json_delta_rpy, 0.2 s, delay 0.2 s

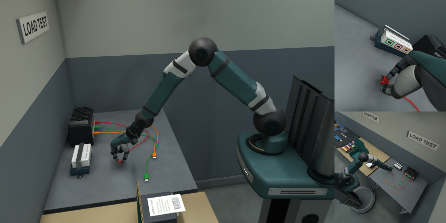R 637 -115 38, 2 6 -100, 95 -31 0, 6, tips 16 32 124, 16 62 125, 7 45 63. Base. Camera 425 793 705, 0 -90 -43, -100 0 0

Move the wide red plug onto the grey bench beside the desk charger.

{"arm": {"position": {"x": 0.4, "y": 1.6, "z": -6.4}, "grip": 0.01}}
